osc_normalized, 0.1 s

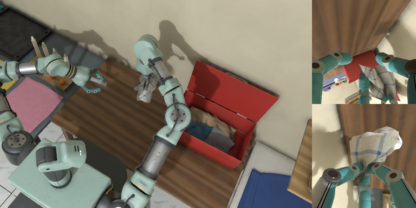R 588 7 258, 23 3 -97, -79 59 -17, 3, tips 0 -9 148, 6 6 148, -9 7 149. L 496 197 147, 45 -62 -64, 83 55 5, 44, tips 0 30 147, 26 -15 146, -26 -15 147. Base. Camera -84 -304 1232, 49 18 -85, 49 -87 10

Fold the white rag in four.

[-0.042, 0.035, 0.073, 0.013, 0.000, -0.001, 0.77, 0.000, 0.000, 0.000, 0.000, 0.000, 0.000, 0.000, 0.000, 0.000, -0.030, -0.027, 0.000, -0.042, -0.013, 0.008, 0.38, 0.000, 0.000, 0.000, 0.000, 0.000, 0.000, 0.000, 0.000, 0.000, 0.000, 0.000, 0.000]
